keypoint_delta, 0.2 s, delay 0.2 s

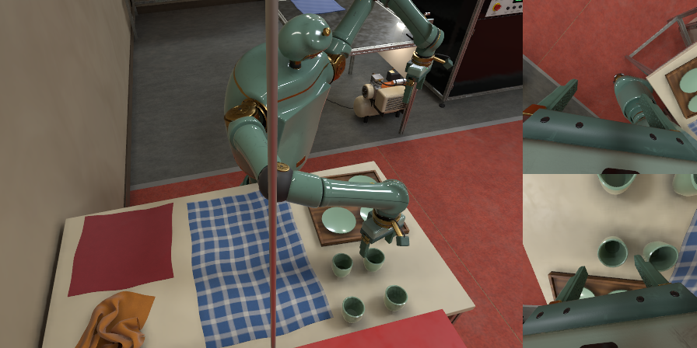R 308 888 621, 1 100 0, -87 1 -49, 84. L 545 744 1200, 0 100 0, -64 0 -77, 110. Base. Camera 1774, -2 69 72, 100 2 0

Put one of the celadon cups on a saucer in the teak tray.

R498501488496500495502499503 L500500500 B500500500
